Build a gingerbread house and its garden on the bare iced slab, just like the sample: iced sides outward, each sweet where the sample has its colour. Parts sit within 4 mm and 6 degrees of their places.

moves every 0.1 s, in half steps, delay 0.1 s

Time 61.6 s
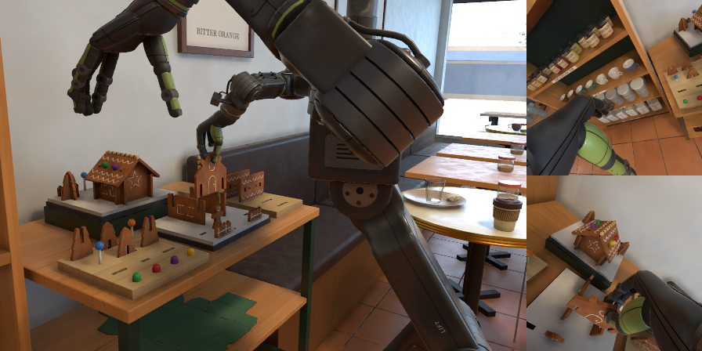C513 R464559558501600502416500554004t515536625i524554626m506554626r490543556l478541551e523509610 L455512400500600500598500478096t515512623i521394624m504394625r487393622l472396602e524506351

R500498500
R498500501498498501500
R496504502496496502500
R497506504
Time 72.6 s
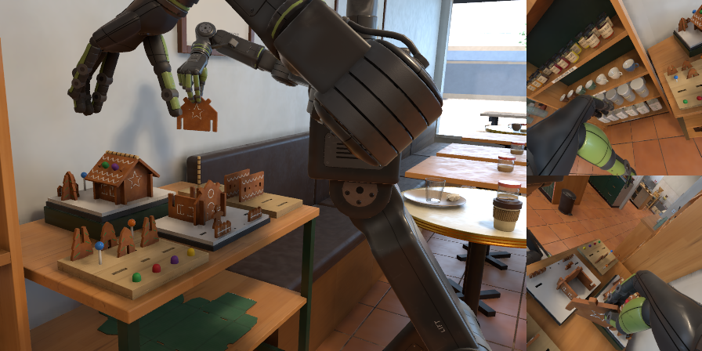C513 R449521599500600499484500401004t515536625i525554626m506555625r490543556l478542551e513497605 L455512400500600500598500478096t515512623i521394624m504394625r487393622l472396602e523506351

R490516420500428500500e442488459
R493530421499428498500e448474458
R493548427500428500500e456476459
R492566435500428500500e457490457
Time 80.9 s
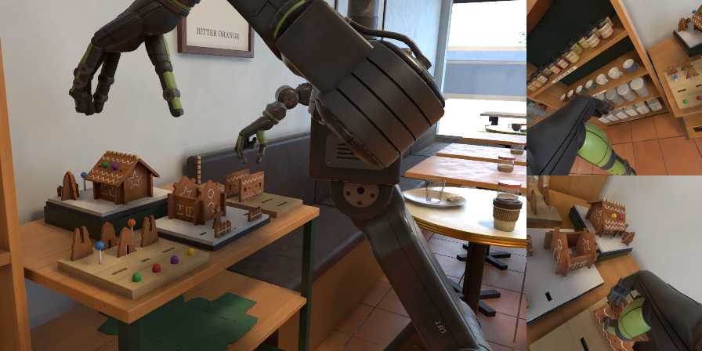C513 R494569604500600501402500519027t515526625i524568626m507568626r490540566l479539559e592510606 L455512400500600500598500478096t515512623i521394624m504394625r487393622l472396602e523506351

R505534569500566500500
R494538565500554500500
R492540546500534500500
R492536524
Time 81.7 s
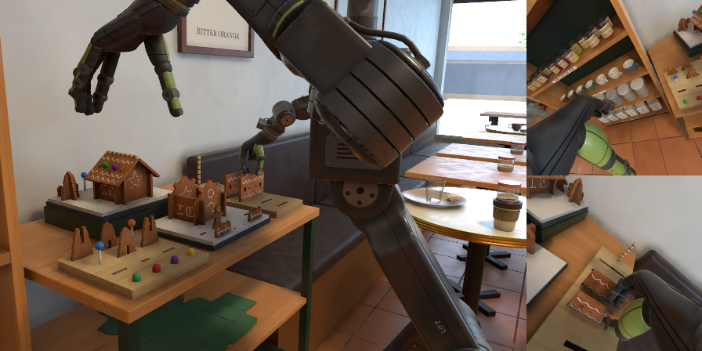C513 R494580618500600501417500556027t515526625i524568626m507568626r490540566l479539559e587511609 L455512400500600500598500478096t515512623i521394624m504394625r487393622l472396602e523506351

R499520498t500507500
R499526498i499492500m500494500
R500524500t500506499i499492499m500494499
R500518500t500506500i500493500m500494500
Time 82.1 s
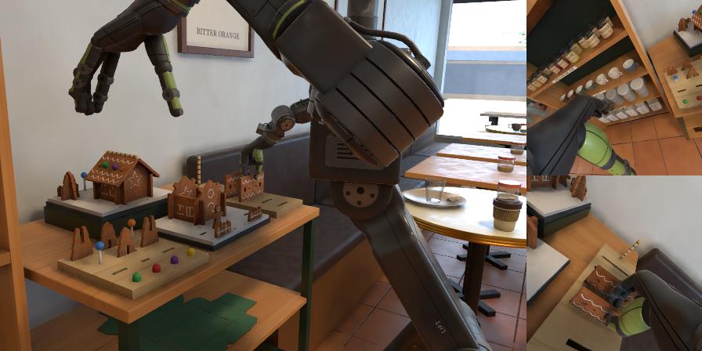C513 R493585618502600501417501555012t515533625i524559626m507561625r490540566l479539559e585511610 L455512400500600500598500478096t515512623i521394624m504394625r487393622l472396602e523506351

R500512500i500493500m500495500
Rt500504500m500495500
Rt500499500i500499499m500495500
Rm500497500
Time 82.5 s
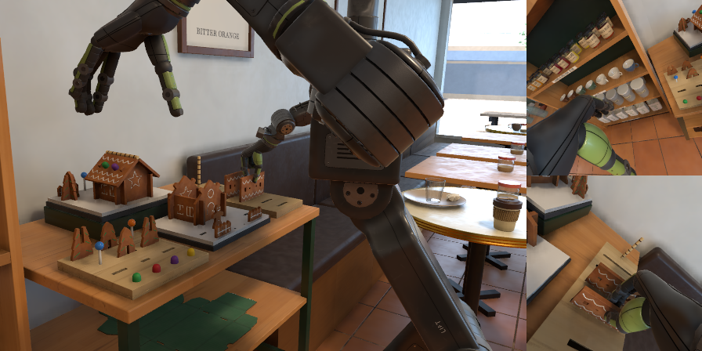C513 R493587618501600501417500555005t515535625i524555627m507555626r490540566l479539559e584511610 L455512400500600500598500478096t515512623i521394624m504394625r487393622l472396602e523506351

Rt500508498i499494498m500499499
Rt501514496i499492498m499498498r500500497l500500498
Rt501515496i498491498m499497498
Rr500500497l501500497
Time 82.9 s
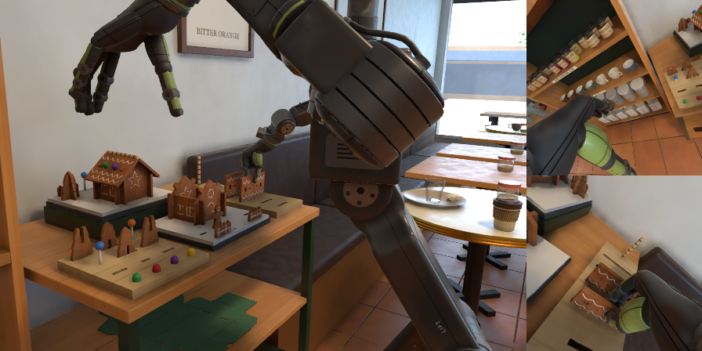C513 R493587618501600501417500555004t515536625i525554626m506555625r490540564l479539558e584511610 L455512400500600500598500478096t515512623i521394624m504394625r487393622l472396602e523506351

Rt501513496m500496498r500500497
R500490500r500500497l501501498
R500472500r500500497l500500498
R496446497499504498500
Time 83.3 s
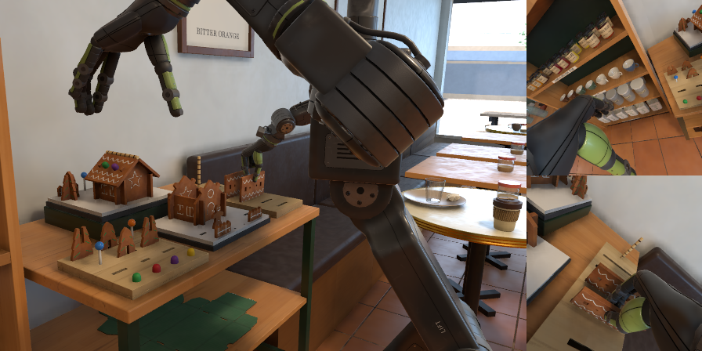C513 R494584618501600501417500556004t515536625i524554627m506555625r490540561l479540555e585511610 L455512400500600500598500478096t515512623i521394624m504394625r487393622l472396602e523506351

R491424491494510496500r500500497l500500498e505508497
R480408477485520496500
R467398460478536495500
R454404442470548493500r499501498l500501498
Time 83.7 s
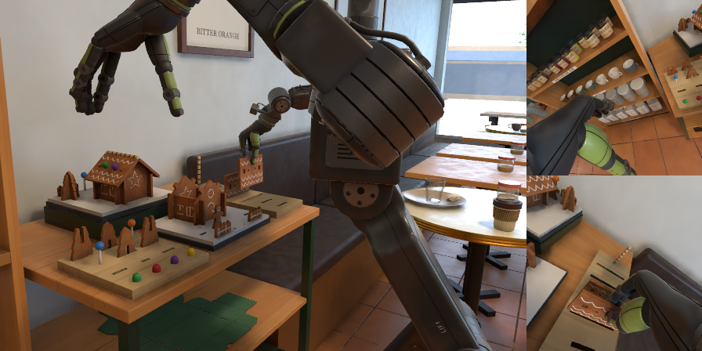C513 R490565613503599490427509568003t514536625i524553626m507556625r491540558l479540553e582511611 L456512400500600500598500478096t515512623i521394624m504394625r487393622l472396602e523506351

R443420430462556492500
R438438423460560491500
R438456419459562489500
R439474416459562489500t503512496i498492497r500502499l500501499
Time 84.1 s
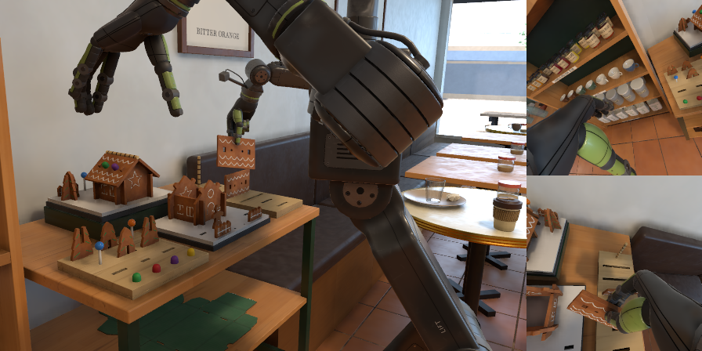C513 R476551595497592461464535586003t514536625i524553626m507556625r490541557l478541552e559505616 L455512400500600500598500478096t515512623i521394624m504394625r487393622l472396602e523506351

R438488415460562491500e403470498
R439504412460562491500e409474491
R437518408461562493500
R440536409462560492500
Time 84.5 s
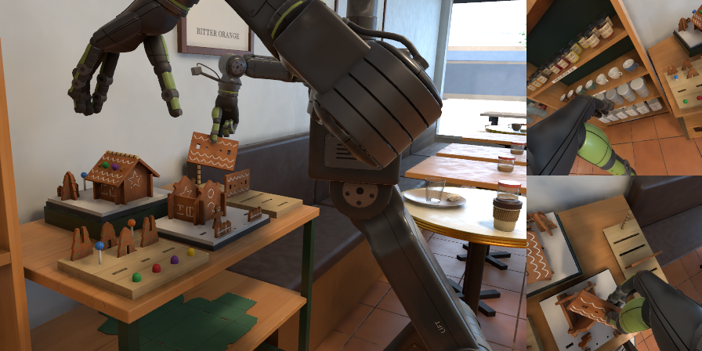C513 R461551574480578441507561579003t514536625i524553626m507556625r490543556l478542551e538500615 L455512400500600500598500478096t515512623i521394624m504394625r487393622l472396602e523506351

R443554415465554493500
R452566430471544496500
R469570451480530496500
R487560478488518499500
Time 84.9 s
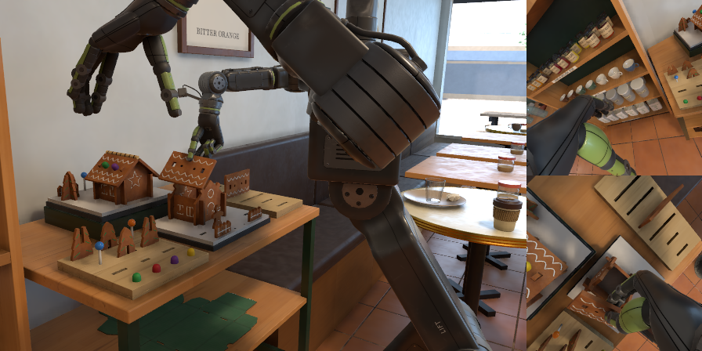C513 R450565558463567436534574558003t514536625i524553626m507556625r490543556l478542551e524504611 L455512400500600500598500478096t515512623i521394624m504394625r487393622l472396602e523506351

R500546500
R507528510
R506510508
hold
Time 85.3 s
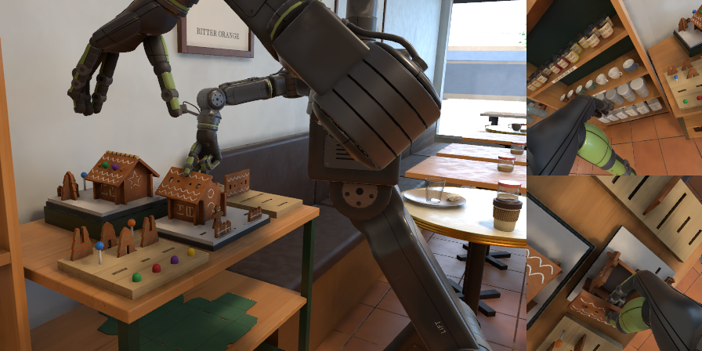C513 R450572559460565436535576555003t514536625i524553626m507556625r490543556l478542551e525507611 L455512400500600500598500478096t515512623i521394624m504394625r487393622l472396602e523506351

hold
hold
hold
R503498501
R504498503t504512496i498492497
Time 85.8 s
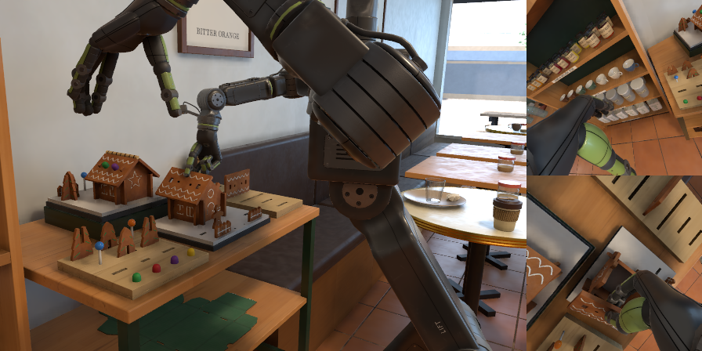C513 R449572559460565436535576555004t514536625i524553626m507556625r490543556l478542551e525507611 L455512400500600500598500478096t515512623i521394624m504394625r487393622l472396602e523506351

hold
hold
hold
R504500503496504497500
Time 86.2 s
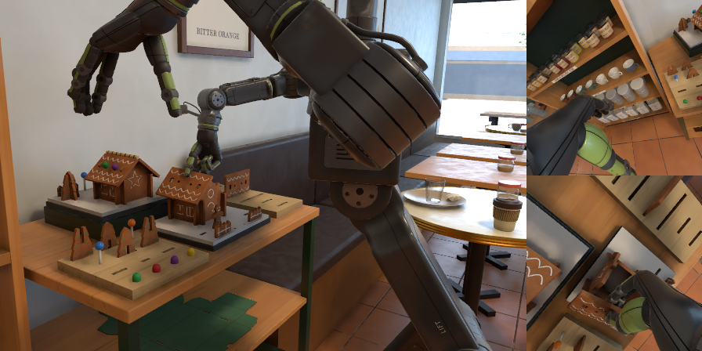C513 R450572559460565436535576555004t515536625i524553626m507556625r490543556l478542551e525507611 L455512400500600500598500478096t515512623i521394624m504394625r487393622l472396602e523506351

R506504504492512493500
R507506505488516490500
R508506507492512493500
R508504507
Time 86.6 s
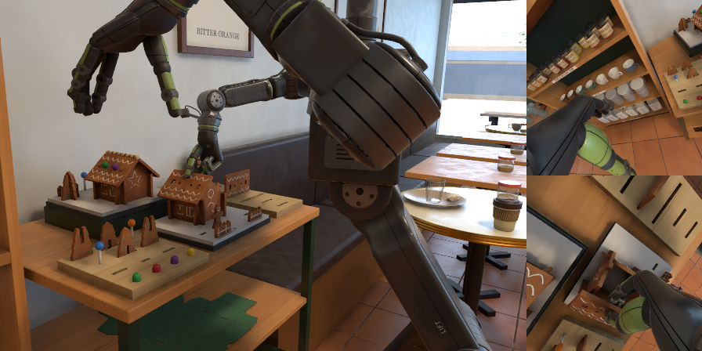C513 R451573560458564436544576547004t515536625i524553626m507556625r490543556l478542551e526508611 L455512400500600500598500478096t515512623i521394624m504394625r487393622l472396602e523506351

R507504505e504494503
R504506505
R504506505
R505506506
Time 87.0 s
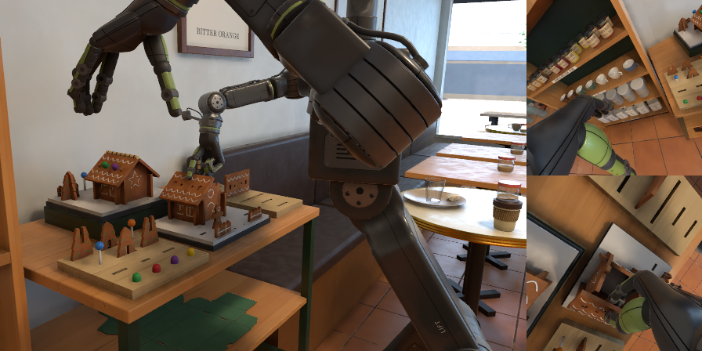C513 R451575561458564436544576547004t515536625i524553626m507556625r490543556l478542551e526508612 L455512400500600500598500478096t515512623i521394624m504394625r487393622l472396602e523506351

R505504506i497491496
R505504506
hold
hold
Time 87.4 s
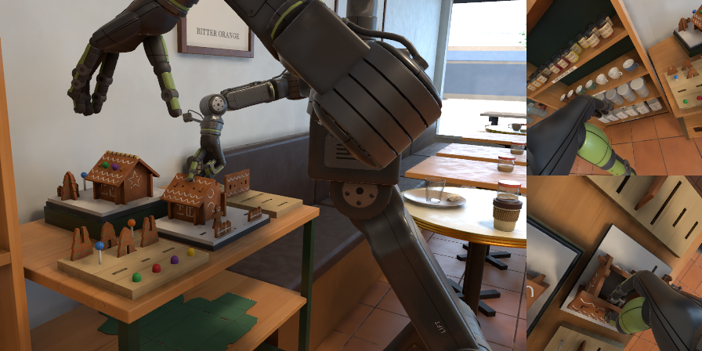C513 R452576562458564436544576547004t515535625i523553626m507555625r490543556l478542551e527508612 L455512400500600500598500478096t515512623i521394624m504394625r487393622l472396602e523506351

Rt504512497i499492497m500497499
Rt502506499i499496499m500498500
Rt500499500i499500500m500501500
Rt500498500i500502500m500502500
Rt500496500i500505500m500504500
Rt500490499i501514500m500511500r500499502l500499502
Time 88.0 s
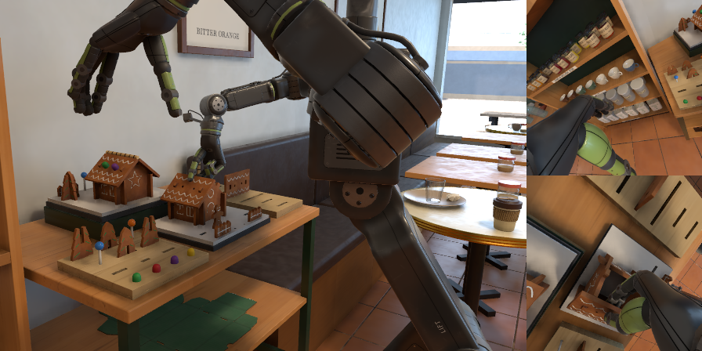C513 R452576562458564436544576547007t514533625i524554626m507557625r490543556l478542551e527508612 L455512400500600500598500478096t515512623i521394624m504394625r487393622l472396602e523506351

Ri500514500r500499504l500499503
Rt500495499i500509499r500497505l501498506
Rr500499506l500499504
Rt501501500l500500503
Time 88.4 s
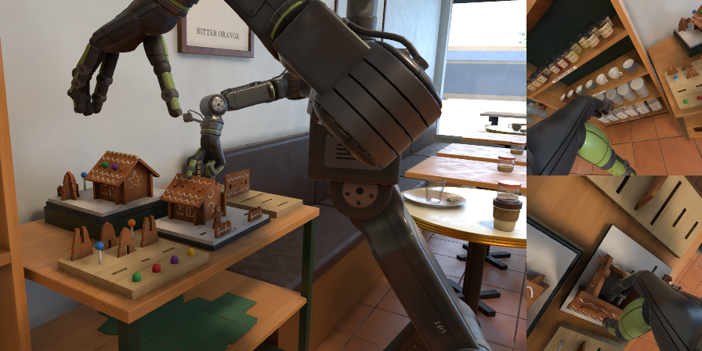C513 R452576562458564436544576547027t514525624i524567625m507567626r490540560l478540555e527508612 L455512400500600500598500478096t515512623i521394624m504394625r487393622l472396602e523506351

Rr500500504l500500502
R509490509r500500502
R516476523r500500502
R519452529l501500501
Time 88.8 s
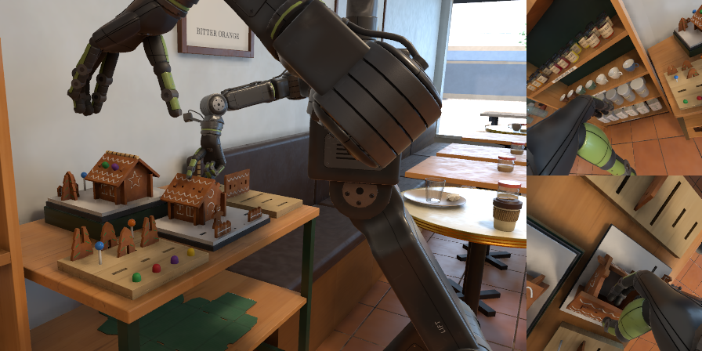C513 R453575563458564436544576547027t515526624i524567625m507568626r490540565l478540558e530508613 L455512400500600500598499478096t515512623i521394624m504394625r487393622l472396602e523506351

R517426525r500500501
R512404514r500500501
R504390505l500499501
R498396496
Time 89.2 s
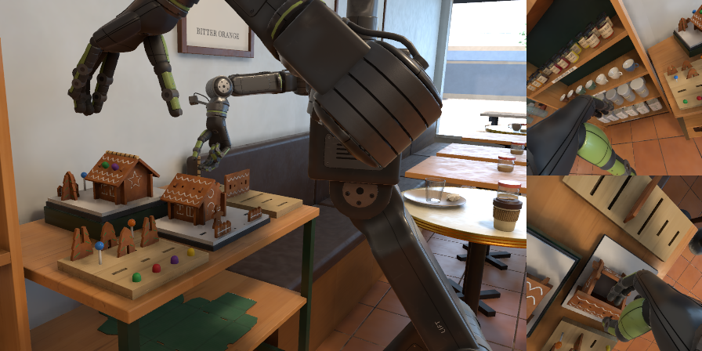C513 R456557568458564435544577546027t515526624i524567625m507568626r490540566l479540559e535503614 L455512400500600500598500478096t515512623i521394624m504394625r487393622l472396602e523506351

R495412489e488468495
R495432489
R496450493
R498470496
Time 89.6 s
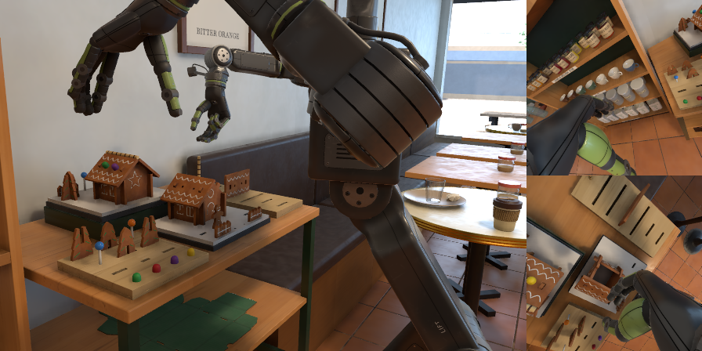C513 R455540566458564435544577546027t515526624i524567625m507568626r490540566l478539559e532497613 L455512400500600500598500478096t515512623i521394624m504394625r487393622l472396602e523506351

hold
hold
hold
R503498501
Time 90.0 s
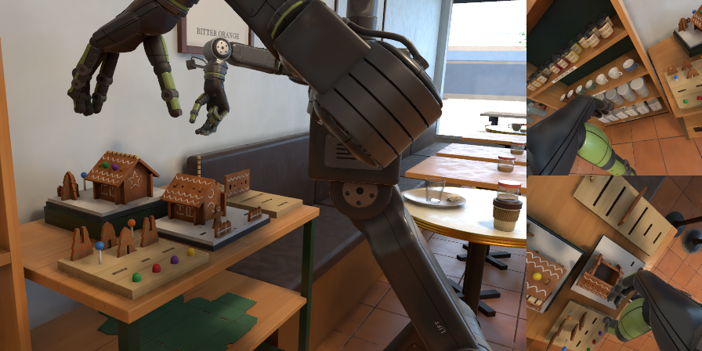C513 R454537566458563435544577546027t515526624i524567625m507568626r490540566l478539559e532497613 L455512400500600500598500478096t515512623i521394624m504394625r487393622l472396602e523506351

R503500501
R503508501e500508500 L503508501e502508499
R503522501e500522500 L503522501e502522499
R502536499e500534500 L503536501e504532500
R502546499e500540500 L502544499e508538498
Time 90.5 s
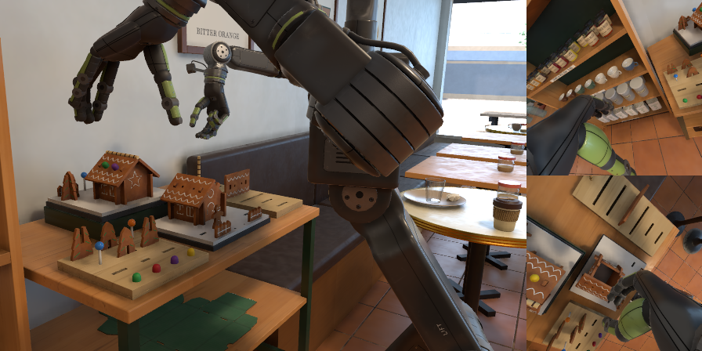C513 R454542566458563435545577546027t515526624i524567625m507568626r490540566l478539559e532501613 L455517400500600500598499478096t515512623i521394624m504394625r487393622l472396602e524510351

R503542501e500540500 L502540499e504538500
R503536501e500538500 L503536501e500538500
R500534500e500536500 L501534502e500536500
R500534500e500536500 L501534502e500536500
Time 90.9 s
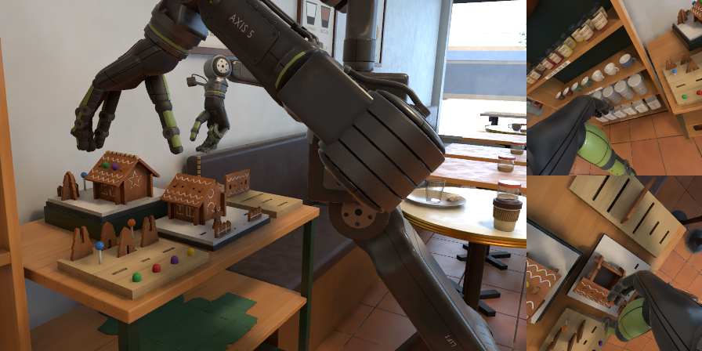C513 R454552566458563435544577546027t515526624i524567625m507568626r490540566l478539559e532510613 L455526400500600500598500478096t515512623i521394624m504394625r487393622l472396602e525519351

R501536502e500538500 L502536499e500538500
R503534501e500538500 L502536499e500538500
R502534499e500536500 L503534501e500536500
R500532500e500534500 L501530502e497536499
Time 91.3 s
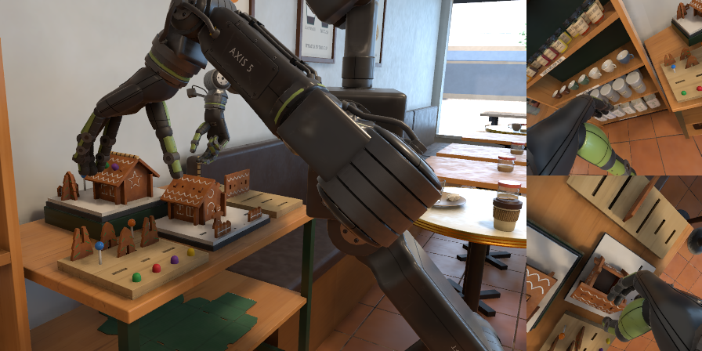C513 R454560566458563435544577546027t515526624i524567625m507568626r490540566l478539559e532518613 L455535400500600500598500478096t515512623i521394624m504394625r487393622l472396602e525527351

R500522500e499532498 L500522500e489534501
R501508502 Le489522501
hold
L501498502
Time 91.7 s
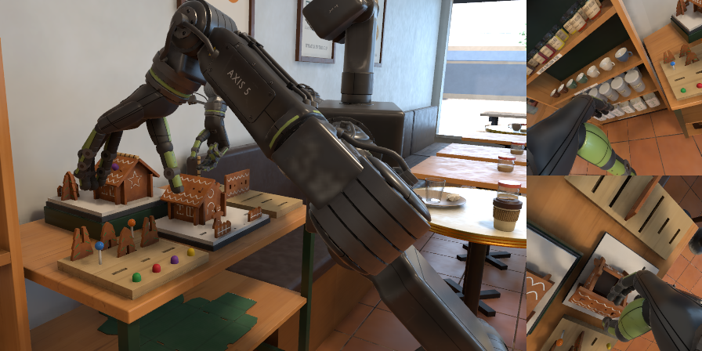C513 R454562566458563435544577546027t515526624i524567625m507568626r490540566l478539559e532523613 L455537400500600500598500478096t515512623i521394624m504394625r487393622l472396602e523532351

hold
hold
R512492525504492500500
R526486552511482499500
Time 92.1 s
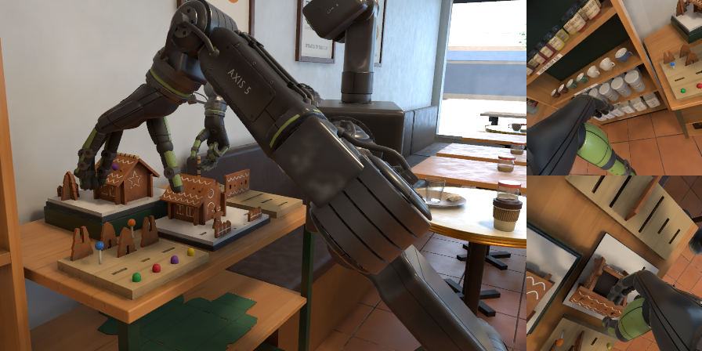C513 R455562568459564435543576548027t515526624i524567625m507568626r490540566l478539559e533522613 L455538400500600500598500478096t515512623i521394624m504394625r487393622l472396602e524532351

R531492572521464498500
R530502579534446497500
R526506576538436495500
R523508569539434494500
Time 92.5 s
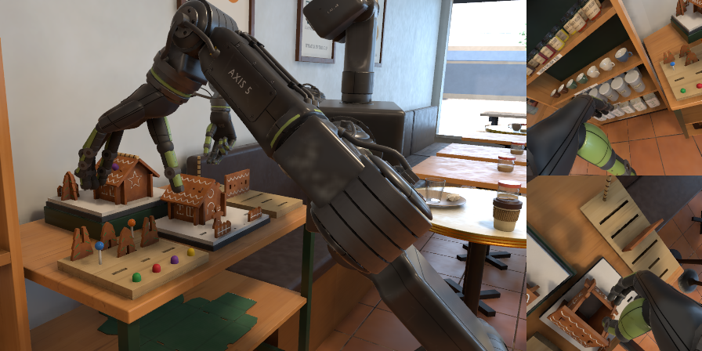C513 R463562584485578440522562575027t515526624i524567625m507568626r490540566l478539559e537523614 L455538400500600500598500478096t515512623i521394624m504394625r487393622l472396602e524532351

R519510562540434496500e510496502
R521510557541434498500e517494503
R523510556541436498500
R522514554540436496500
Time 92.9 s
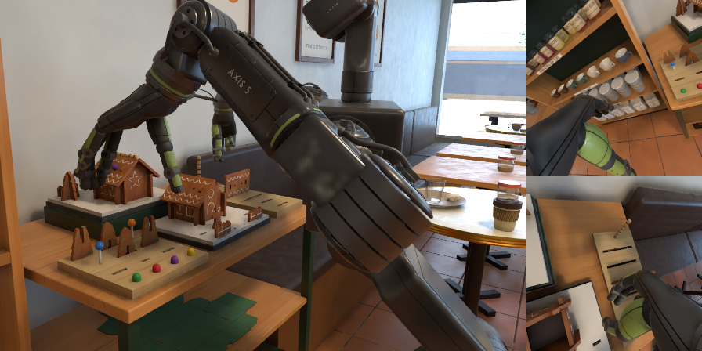C513 R469565598512593465481536591027t515526624i524567625m507568626r490540566l478539559e540522615 L455538400500600500598500478096t515512623i521394624m504394625r487393622l472396602e524531351

R522516554540434496500
R524516557540434496500
R527518560538436497500
R530524561536438496500
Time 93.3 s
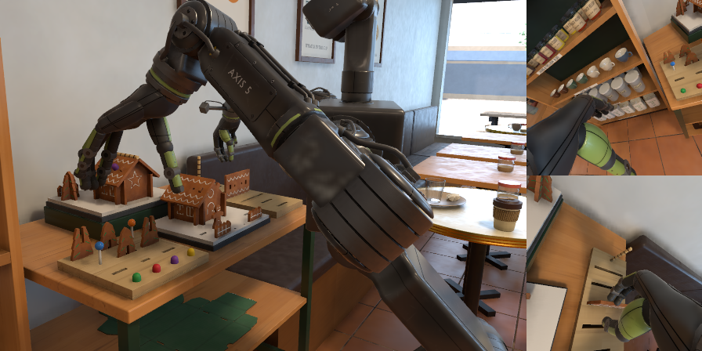C513 R475569612523597503439512578027t515526624i524567625m507568626r490540566l478539559e551527616 L455538400500600500598500478096t515512623i521394624m504394625r487393622l472396602e524531351

R530530561532446498500
R526532557526458498500
R517536539515476499500
R507536519
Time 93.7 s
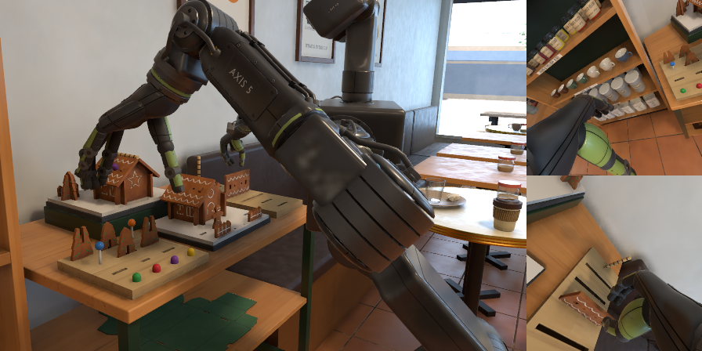C513 R480576625520594528417501556027t515526624i524567625m507568626r490540566l478539559e565532616 L456538400500600500598500478096t515512623i521394624m504394625r487393622l472396602e524531351

R500522504
R500506500
hold
hold
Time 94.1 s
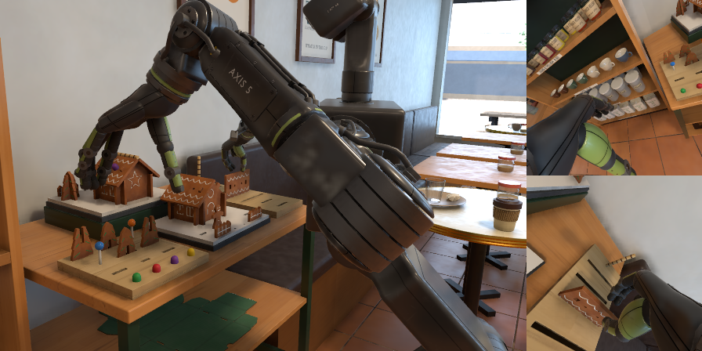C513 R481579626520594529417501556027t515526624i524567625m507568626r490540566l478539559e566533615 L455538400500600500598500478096t515512623i521394624m504394625r487393622l472396602e524531351

hold
hold
R497500499
R495502498
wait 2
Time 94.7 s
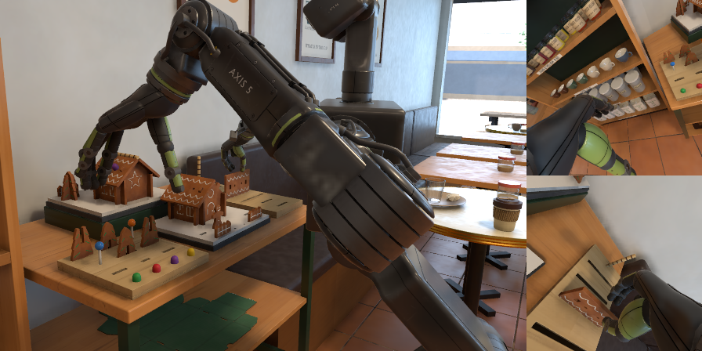C513 R480579626520594529417501556027t515526624i524567625m507568626r490540566l478539559e565533615 L455538400500600500598500478096t515512623i521394624m504394625r487393622l472396602e524531351

R500498500
hold
R501504502t500505500i500496500m500494500
R503514501
R503524501501500497500i500496500m500494500
R500528500t500504500i500496500m500494499
